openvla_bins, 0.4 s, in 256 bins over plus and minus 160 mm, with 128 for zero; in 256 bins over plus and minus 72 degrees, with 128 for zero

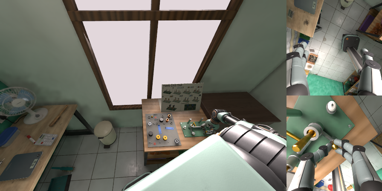R 547 311 823, 4 76 65, 74 42 -53, 3, tips 0 -13 145, 12 7 146, -12 9 146. L -554 218 263, 0 68 73, 90 -32 30, 126, tips 0 75 145, 12 -74 147, -12 -74 147. Base. Head -26 46. Camera 862, 0 -70 -72

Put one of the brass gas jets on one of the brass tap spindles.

128 128 128 128 150 151 0 128 128 128 128 128 128 128 128 128 128 128 128 128 128 128 255 128 128 128 128 128 128 128 128 128 128 128 128 128 128
